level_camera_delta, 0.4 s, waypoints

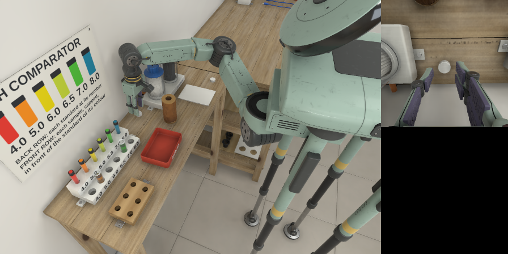R -232 721 792, -6 100 2, -41 -1 -91, 42. Base. Camera 767, -1 73 68, 100 1 0

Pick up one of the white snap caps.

R499516500500500500500
